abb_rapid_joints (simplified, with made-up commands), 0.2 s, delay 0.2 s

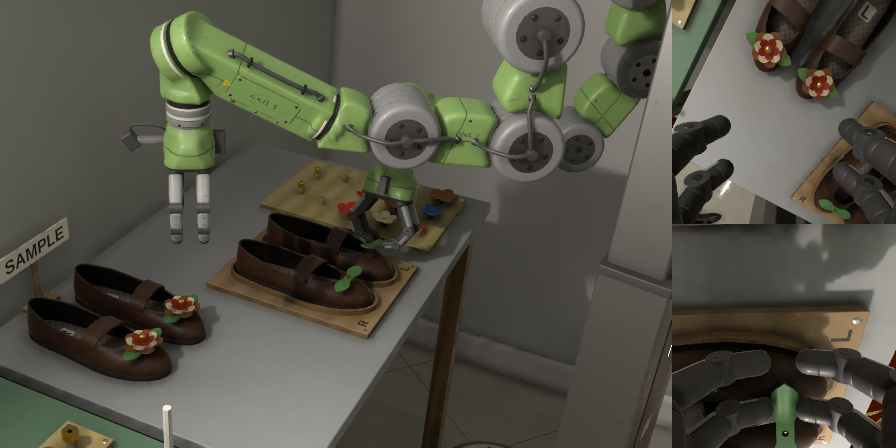R joints -37 -17 35 87 156 119 -10, 340 83 40, -6 30 -95, -99 -17 0, 15, tips 18 -16 131, 18 16 130, -18 15 131, -18 -15 130. L joints 39 -5 87 34 112 157 -155, 430 480 240, 0 0 -100, 67 -75 0, 77, tips 18 47 147, 18 -47 147, -18 -47 147, -18 47 147. Torso joints 769. Base. Camera -336 1298 883, 46 -73 -50, -82 -56 6
T_ROB_R: MoveAbsJ [-36.8,-17.2,35.1,87.2,155.7,119.1,-10.4], v10, fine, tool0;
T_ROB_R: g_MoveTo 15.3;
T_ROB_R: Set_thumb [18.4,-15.7,130.5];
T_ROB_R: Set_index [18.4,15.6,130.4];
T_ROB_R: Set_middle [-18.4,15.2,130.9];
T_ROB_R: Set_ring [-18.4,-15.4,130.5];
T_ROB_L: MoveAbsJ [38.9,-4.8,87.2,33.9,112.3,156.7,-154.7], v10, fine, tool0;
T_ROB_L: g_MoveTo 77.3;
T_ROB_L: Set_thumb [18.4,46.7,146.7];
T_ROB_L: Set_index [18.4,-46.6,146.6];
T_ROB_L: Set_middle [-18.4,-46.9,146.8];
T_ROB_L: Set_ring [-18.4,46.8,146.6];
Set_torso [768.6];
Set_base [0.0,0.0,0.0];

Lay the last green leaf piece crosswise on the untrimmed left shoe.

T_ROB_R: MoveAbsJ [-36.4,-17.6,35.7,87.6,155.2,120.0,-11.1], v20, fine, tool0;
T_ROB_R: g_MoveTo 15.4;
T_ROB_R: Set_index [18.4,15.9,130.5];
T_ROB_R: Set_middle [-18.4,12.5,129.2];
T_ROB_R: Set_ring [-18.4,-12.6,129.2];
T_ROB_L: g_MoveTo 77.9;
T_ROB_L: Set_thumb [18.4,47.4,146.7];
T_ROB_L: Set_index [18.4,-46.8,146.5];
T_ROB_L: Set_middle [-18.4,-47.4,146.7];
T_ROB_L: Set_ring [-18.4,46.5,146.6];
Set_base [-0.1,-0.1,0.0];
